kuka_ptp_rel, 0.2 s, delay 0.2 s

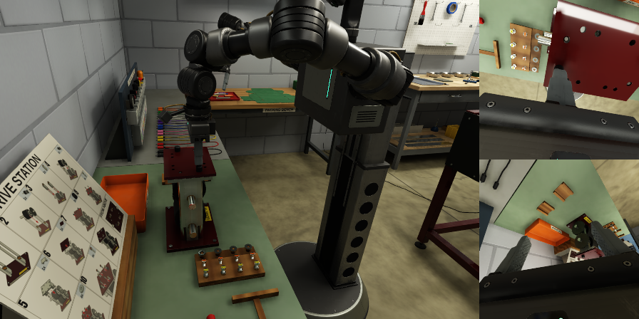R joints 119 70 -99 125 -70 19 95, 455 -334 1122, 25 40 -88, -85 53 0, 100. L joints 113 23 -119 87 -71 22 -28, 585 224 1040, 0 0 -100, -1 -100 0, 0. Torso joints 765. Camera 667 950 1394, -24 -87 -43, -97 24 4

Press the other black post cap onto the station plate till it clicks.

L: PTP_REL {A1 -0.63, A2 0.04, A3 -0.05, A4 0.09, A5 0.39, A6 -0.59, A7 0.16}
L: GRIP(0.1)
